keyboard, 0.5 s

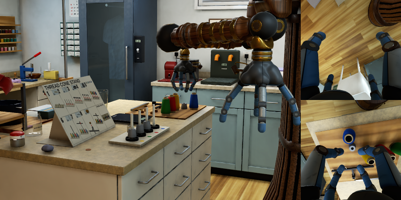R 211 380 2615, 0 100 0, -97 0 -23, 67, tips 0 -44 179, 44 0 179, 0 43 179, -44 0 179. L 335 278 1266, 0 100 0, 18 0 98, 195, tips 0 110 179, 110 0 179, 0 -110 179, -110 0 179. Base. Camera 1376, 0 17 99, 100 0 0

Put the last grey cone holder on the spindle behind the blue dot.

R> a1 f31 w3
